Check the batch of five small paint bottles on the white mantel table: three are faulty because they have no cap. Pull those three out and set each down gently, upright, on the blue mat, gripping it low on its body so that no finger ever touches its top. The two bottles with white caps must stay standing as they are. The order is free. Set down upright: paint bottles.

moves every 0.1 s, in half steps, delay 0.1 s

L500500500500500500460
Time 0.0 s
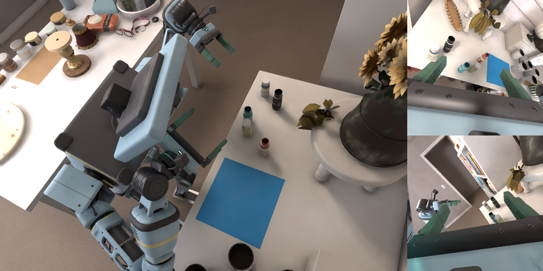C559 R481660354567507574566541437110e434713261 L496682433564552443457463418110e441706516

L508506499502500500460
L520514497504502499460
L531526493510508500471
L537538490519516503500
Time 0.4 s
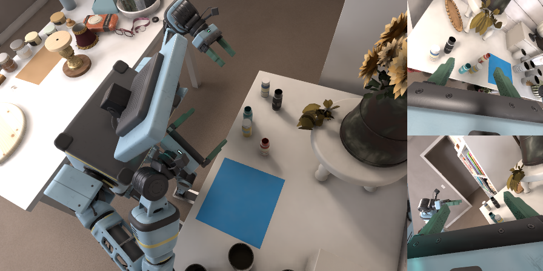C559 R481660354567507574566541437110e434713261 L501686432561556444453468418065e441705516

L534552484529526503500
L525566478539534504500
L518574475543542505500
L513580471543546505500
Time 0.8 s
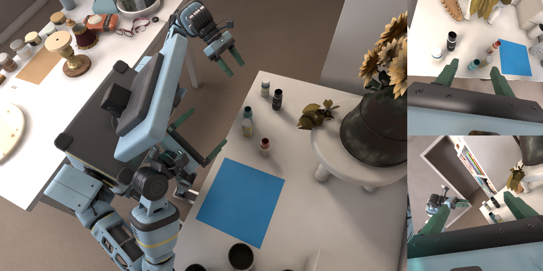C559 R481660354567507574566541437110e434713261 L505698428547571447436486425065e451701515

L511582470540550508500
L509582470538552508500
L510578472532550509500
L510572474526544508500
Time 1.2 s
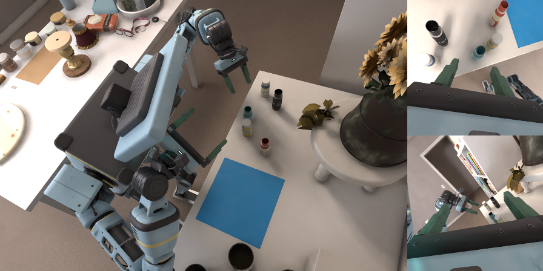C559 R481660354567507574566541437110e434713261 L507715422523586455412499452065e465698510

L509560478517532505500
L507544483509516503500
L504526489
hold
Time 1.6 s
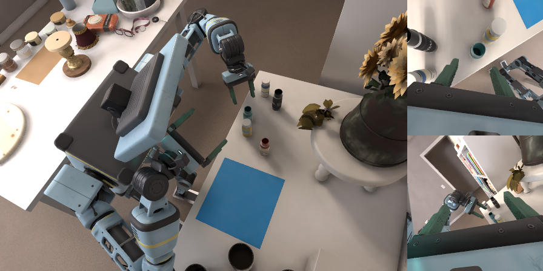C559 R481660354567507574566541437110e434713261 L509726418514591460406500466065e472699507

L500500500500500500500
hold
hold
L501508496
L502520489
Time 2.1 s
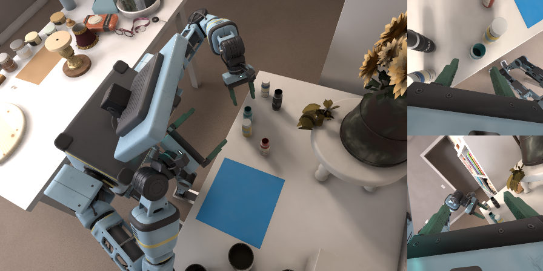C559 R481660354567507574566541437110e434713261 L509726418514591460406500466065e472699507

L505538481
L508558472
L509564468
L508558472
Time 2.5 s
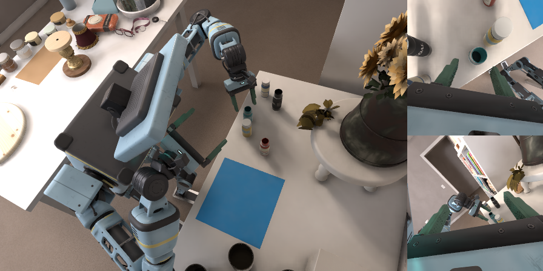C559 R481660354567507574566541437110e434713261 L510735413514591460406500467065e476700505

L507544481
L504532487
L503520491
L503512495
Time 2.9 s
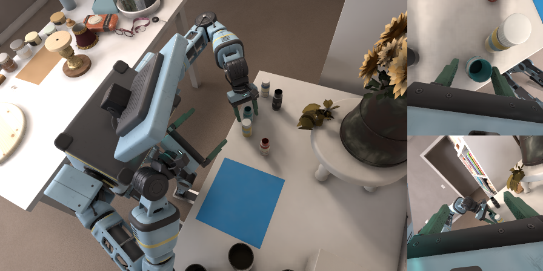C559 R481660354567507574566541437110e434713261 L511744409514591460406499466065e479702503

L504506497
hold
hold
L500500500502500500466
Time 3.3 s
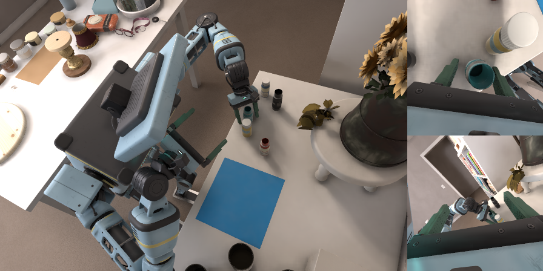C559 R481660354567507574566541437110e434713261 L512745408514591460406500466065e479702503

hold
hold
hold
hold
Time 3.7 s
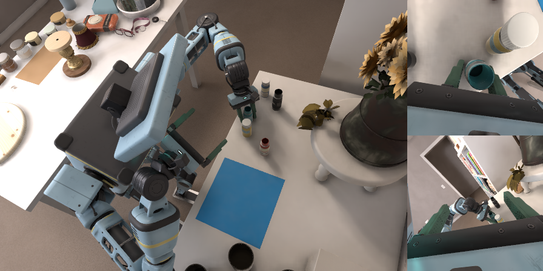C559 R481660354567507574566541437110e434713261 L512745408514591461406500466036e479702503

hold
L498500500500500500495
L498492500
L500478500
L500454502
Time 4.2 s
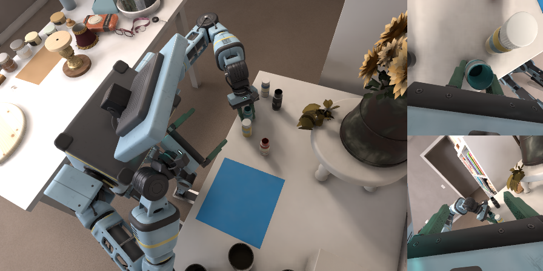C559 R481660354567507574566541437110e434713261 L512744408514591461406500466036e479702503

L499430504
L496414501
L495412495498500500500
Re500500500 L493418481e534484474
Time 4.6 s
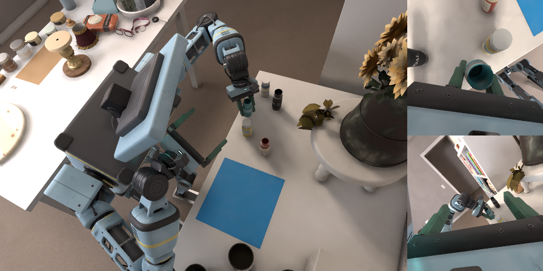C559 R481660354567507574566541437110e434713261 L511727409514591460406500466036e482700501

L488432465
L485448444
L480466428
L480484414
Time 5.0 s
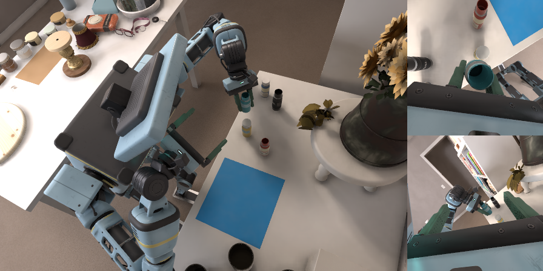C559 R481660354567507574566541437110e434713261 L508715398514591460406500466036e494697490

L480500406e567484414
L481516400e560488411
L485530399e552494410
L488542403
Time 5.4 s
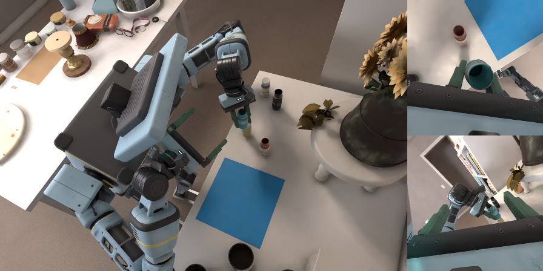C559 R481661354567507574566541437110e434713261 L504718377514591461406500466036e508694470

L490548404
L497554407
L503558408
L509558417
